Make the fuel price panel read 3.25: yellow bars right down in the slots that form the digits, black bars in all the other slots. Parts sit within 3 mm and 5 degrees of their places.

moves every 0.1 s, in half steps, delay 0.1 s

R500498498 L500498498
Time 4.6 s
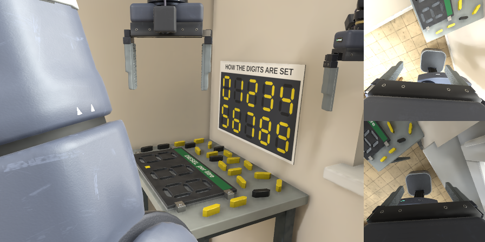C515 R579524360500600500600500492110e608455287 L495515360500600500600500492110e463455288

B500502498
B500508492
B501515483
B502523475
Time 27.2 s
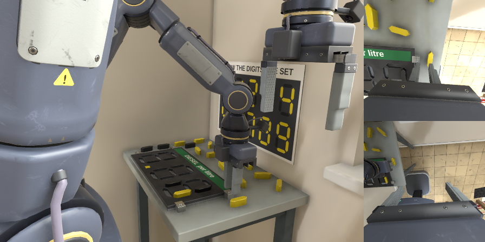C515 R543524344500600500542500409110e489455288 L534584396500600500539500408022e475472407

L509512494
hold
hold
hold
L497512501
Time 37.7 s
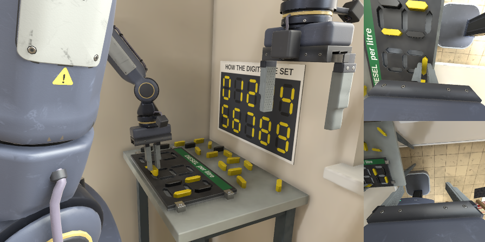C515 R543524344500600500542500409110e489456288 L481583429508599493409505459013e429463432

L499510497
L498510499
L498512499
L498512499500500500510
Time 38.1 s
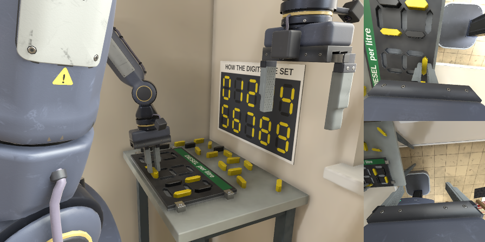C515 R543524344500600500542500409110e489456288 L481586429509599494409506459013e430463433

L498506499500500500509
hold
hold
hold
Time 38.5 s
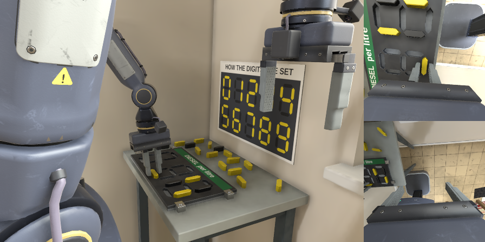C515 R543524344500600500542500409110e489456288 L481587429509599494409506459023e432464434

hold
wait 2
L498484499
L503472499500498500500
L522474510502486501500
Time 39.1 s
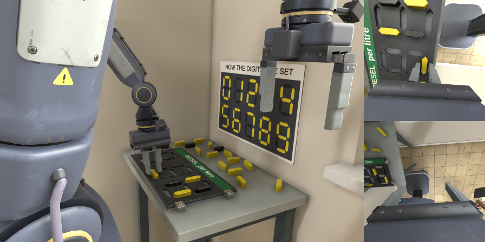C515 R543524344500600500542500409110e489456288 L481584429509599494409506459022e429463433

L546482522502472501500
L572486533501458503500
L591488541502446504500e558522518
L596490544502442504500e566526516
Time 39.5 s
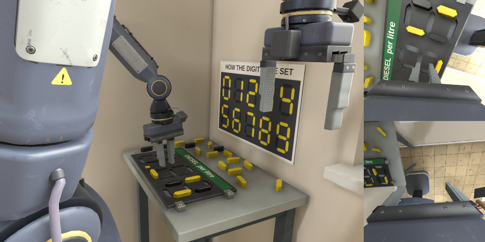C515 R543524344500600500542500409110e489456288 L493582434509600497422505438022e434464434

L596490547502442504500
L596494547501442506500
L596498544499440504500
L598502545501440503500
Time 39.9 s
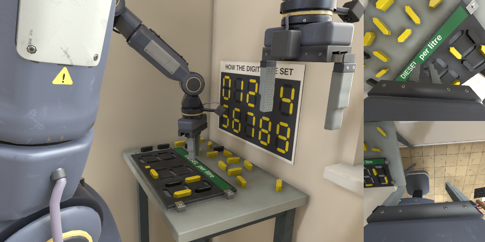C515 R543524344500600500542500409110e489455288 L515580445505600500456502410022e450470436

L595504546501442503500
L595506546498442503500
L596510544498442503500
L579514537499452502500
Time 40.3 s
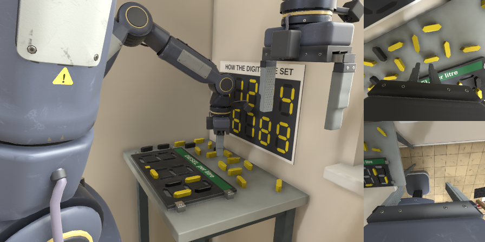C515 R543524344500600500542500409110e489455288 L536582455501600500499500400022e468482436

L560514526500464500500
L530512516500482500500
L508512506501494498500
hold
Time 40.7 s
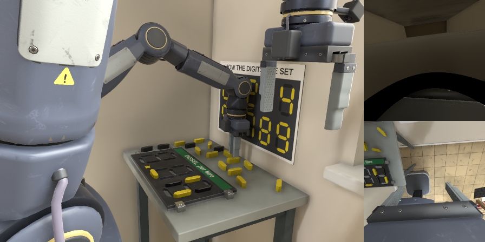C515 R543524344500600500542500409110e489455287 L547585459499600500521500402022e479494436

hold
L500498500
hold
L498500499
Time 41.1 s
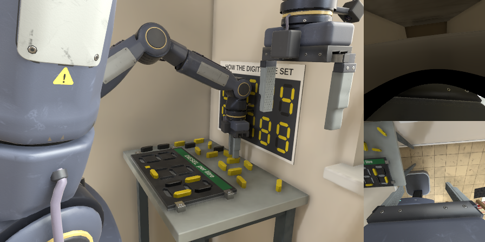C515 R543524344500600500542500409110e489455288 L547586460500600500521500402022e479494436

L498510499
L500520500500500500478
L500518500
L498510499
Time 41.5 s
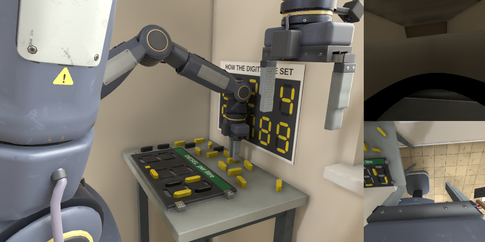C515 R543524344500600500542500409110e489455288 L547589460500600500521500402021e480495436

hold
hold
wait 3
L498480499
L492462497
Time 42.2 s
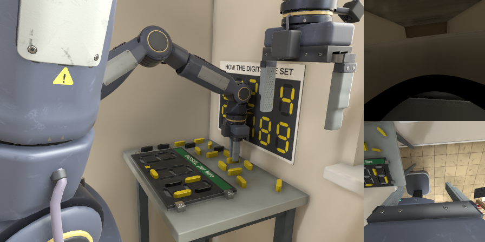C515 R543524344500600500542500409110e489455288 L547589460500600500521500402013e480495436

L471456490500498500500
L446462480500496500500
L417472472500492500500
L396482465499490502500
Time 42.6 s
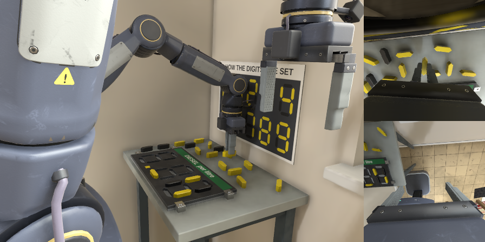C515 R543524344500600500542500409110e489455288 L542581458500600500523500403013e474487435

L386488461499490502500
L386492461500490500500
L386498461500488500500
L386502461499488502500
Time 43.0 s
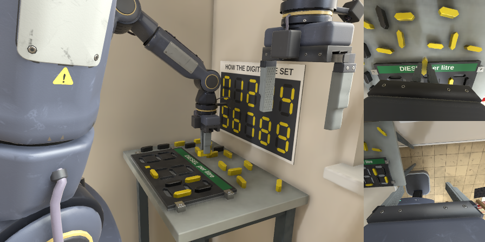C515 R543524344500600500542500409110e489455288 L518579450501600501530500405013e458472432

L386506461499490502500
L392510463499490502500
L411512468499492502500
L432512475499494502500
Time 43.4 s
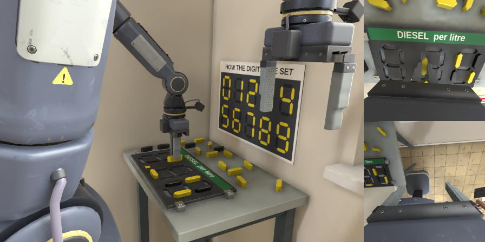C515 R543524344500600500542500409110e489455288 L492581441500600500539500408013e441462428

L463512487
L486512495
L498508499500500500500
L498502499
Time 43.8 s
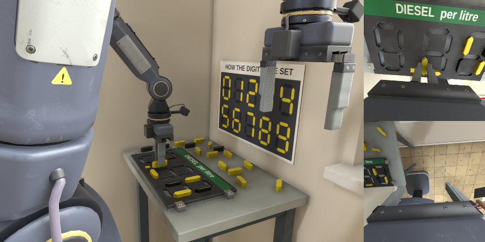C515 R543524344500600500542500409110e489455288 L485583439500600500540500408013e439462428

hold
hold
L500504500
L500510500
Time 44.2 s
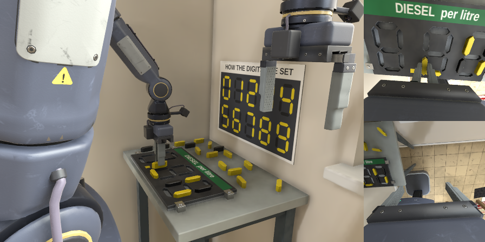C515 R543524344500600500542500409110e489455288 L485584439500600500540500408013e440462428

L500512500
L498512499
L498510499
L498512499500500500511
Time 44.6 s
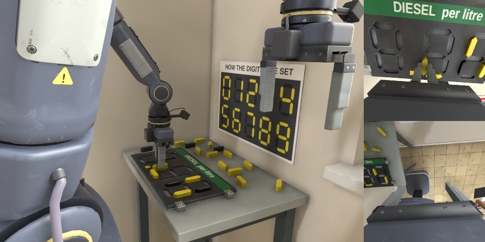C515 R543524344500600500542500409110e489455288 L485586439500600500540500408013e442463429

hold
hold
hold
hold
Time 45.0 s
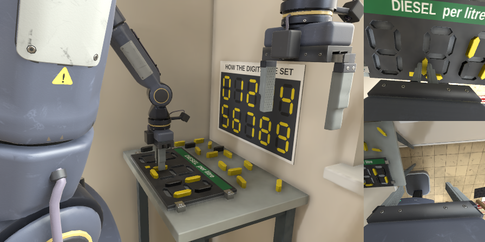C515 R543524344500600500542500409110e489455288 L485588439500600500540500409013e443464429

hold
hold
hold
L498486499
L498472503
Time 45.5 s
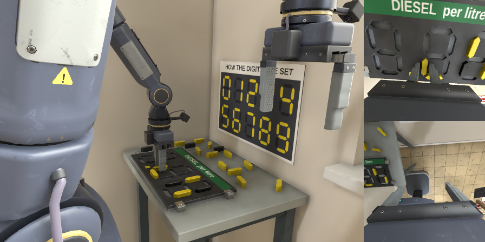C515 R543524344500600500542500409110e489455288 L485588439500600500540500408024e443464429

L491468523504498501500
L481472550506496502500
L472478580509494504500
L464482602512492503500
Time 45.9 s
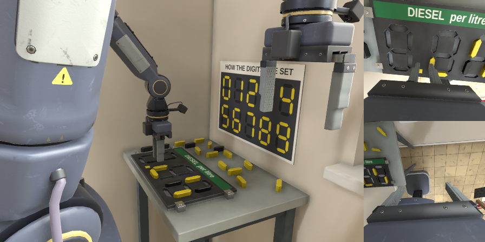C515 R543524344500600500542500409110e489455288 L482581449499600504543504410024e437462428

L464490606512494503500
L461496609514494505500
L461506609514492505500
L462512605513492506500
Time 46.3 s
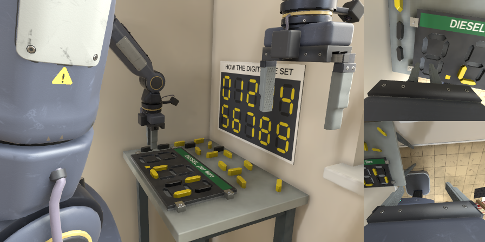C515 R543524344500600500542500409110e489455288 L475580470496599512546513412024e435463431

L469514588511494505500
L476512563509496504500
L487512533506498502500
L496512509
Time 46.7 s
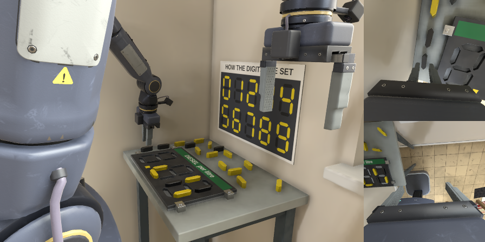C515 R543524344500600500542500409110e489455288 L469584488492598518550520416024e439468437

hold
hold
hold
hold
L500512500
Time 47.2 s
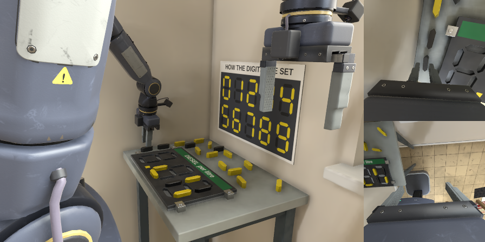C515 R543524344500600500542500409110e489455288 L469585488492598519550521416024e440468438

L500524500
L500522500
L498514499500498500500
hold
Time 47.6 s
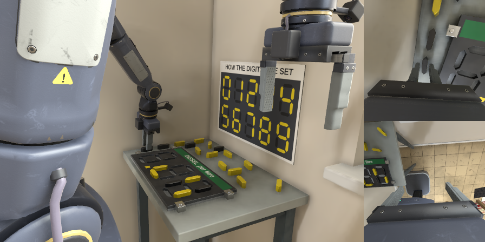C515 R543524344500600500542500409110e489455288 L469589488491598519550521416024e442470439

L499500497
L499500497501500498476
hold
hold
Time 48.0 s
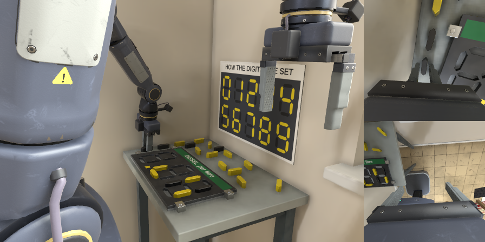C515 R543524344500600500542500409110e489455288 L469589488492598519550521416024e443470440

hold
hold
hold
L498500499
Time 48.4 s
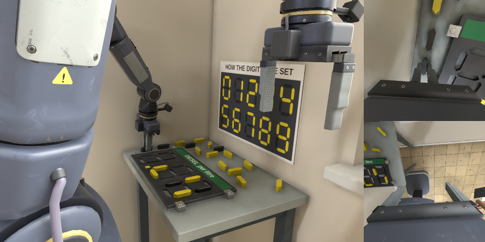C515 R543524344500600500542500409110e489455288 L469589488492598519550521416014e443470440

hold
hold
L498480499
L498460496
L502456479495504497500
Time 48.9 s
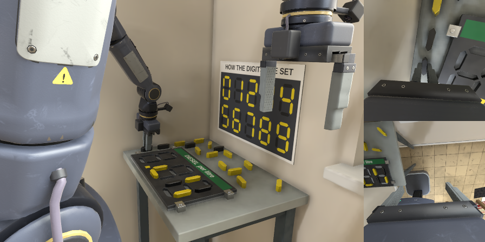C515 R543524344500600500542500409110e489455288 L469588488492598519550521416013e442469439

L505466457491508496500
L510480436486512493500
L513492421482514490500
L510504429483512493500
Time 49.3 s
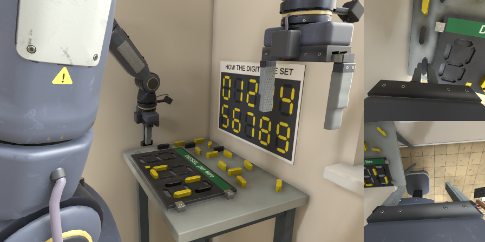C515 R543524344500600500542500409110e489455288 L470581480496599513546514412013e435465435

L507510447486510495500
L503514471
L500512490
L499508497
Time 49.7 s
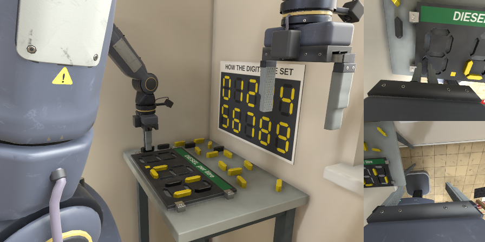C515 R543524344500600500542500409110e489455288 L472583468501600504540503408013e433464434

hold
L498498499
hold
hold
L498500499506500502500
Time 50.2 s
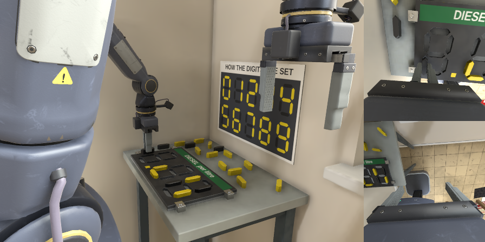C515 R543524344500600500542500409110e489455288 L472584468501600504540503409013e433464435

L498500499511500502500
L499504497508500503500
L498508499
L500510500
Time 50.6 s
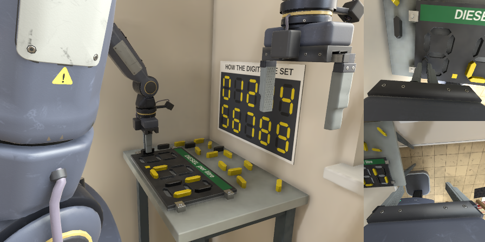C515 R543524344500600500542500409110e489455288 L472584468499600509540508409013e435464433

L500510500
L498512499
L498514499501500498510
L500508500500500500509
